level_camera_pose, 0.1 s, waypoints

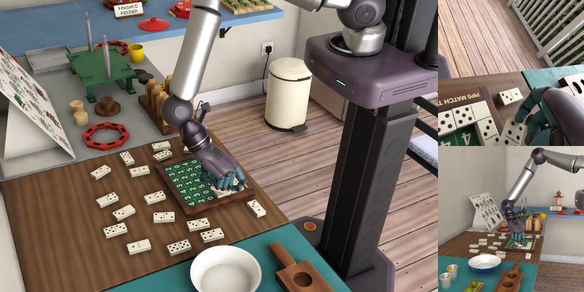R 29 826 966, 0 100 0, 91 0 -41, 28, tips 16 18 107, 16 78 108, 6 44 64, -10 41 57, -21 41 51. Base. Camera 869, 2 58 81, 100 -3 0
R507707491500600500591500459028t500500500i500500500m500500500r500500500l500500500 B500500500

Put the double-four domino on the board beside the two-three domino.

R507707501500600500562500422014t500506498i501492497m500501499r500501499
